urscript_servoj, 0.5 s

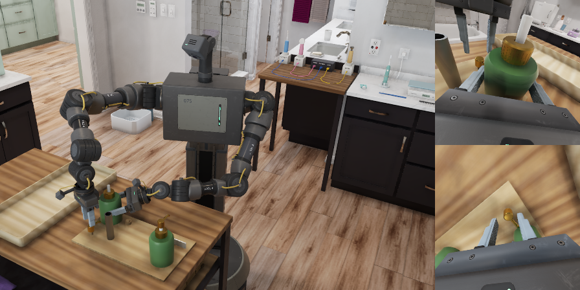R joints 106 33 -125 77 -66 19 -1, 610 -354 82, 2 2 -100, -71 -71 -3, 42. L joints 41 -11 -62 74 -21 -20 -145, 509 -309 72, 31 -92 -26, -95 -32 0, 86. Torso joints 738. Base. Camera 1793 207 1078, -88 -7 -48, -10 99 4
servoj([1.8522, 0.5792, -2.1840, 1.3452, -1.1466, 0.3308, -0.0180]) # right
rq_move(158) # right
servoj([0.7198, -0.1888, -1.0742, 1.2995, -0.3697, -0.3436, -2.5276]) # left
rq_move(57) # left
set_torso([0.738])
set_base([0.000, 0.000, 0.0000])

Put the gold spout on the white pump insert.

servoj([1.7948, 0.5898, -2.1776, 1.3494, -1.0997, 0.2807, -0.0098]) # right
servoj([0.7164, -0.1896, -1.0754, 1.3029, -0.3616, -0.3514, -2.5299]) # left
rq_move(80) # left
set_base([0.000, 0.000, 0.0001])
